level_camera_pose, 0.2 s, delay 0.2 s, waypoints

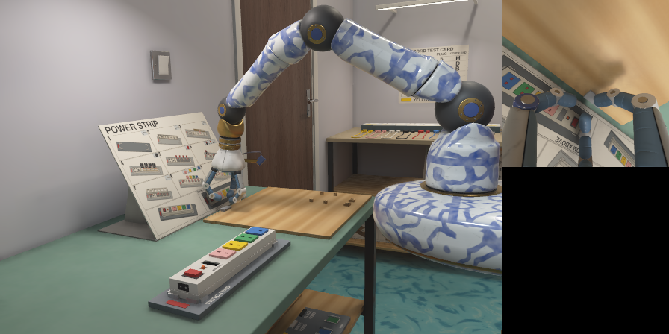R -80 315 1185, -11 99 7, -30 3 -95, 28, tips 0 -22 132, 19 11 133, -19 11 133. Base. Camera 348, -1 19 98, 100 4 0
R480579546489599507470503405028t500500500i500500500m500500500 B500500500

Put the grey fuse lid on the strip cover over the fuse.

R480580546489599507470503405028 B499500500
